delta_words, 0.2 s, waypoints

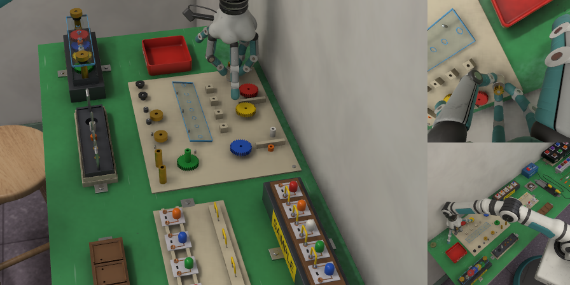R 48 872 1238, 0 100 0, 94 0 35, 22, tips 0 -18 147, 112 -36 129, 11 15 147, -11 15 147, -112 -36 130. Base. Camera 904, 1 66 75, 100 -1 0

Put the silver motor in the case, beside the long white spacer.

R up 3 away 1 tipaway 0 close 15t500505498i495502505m497496497r503496498l504502504 B501500500
